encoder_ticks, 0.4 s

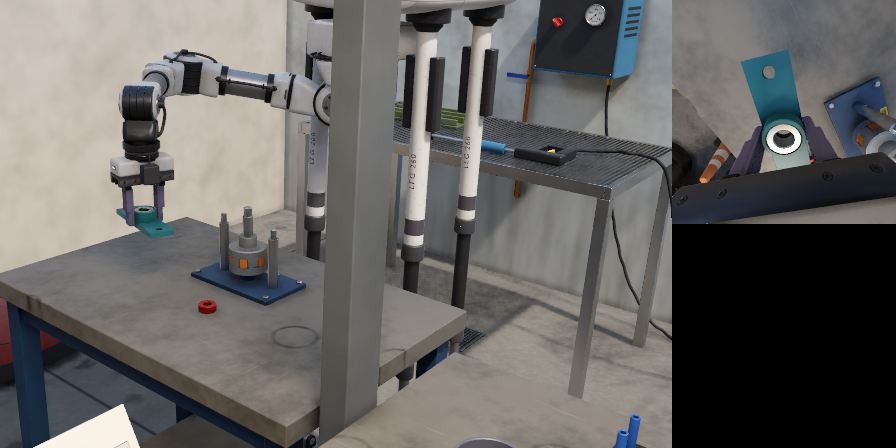R joints 56 98 -90 98 -82 89 -33, 760 -64 138, 0 -1 -100, -96 27 0, 48. Torso joints 630. Base. Camera 1694 1130 651, -75 -58 -33, -62 78 4
2687,3166,1026,3163,1114,3063,1675,48,630,0,0,2048

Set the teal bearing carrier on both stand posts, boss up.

2681,3205,1082,3307,1170,3084,1751,37,630,0,0,2048
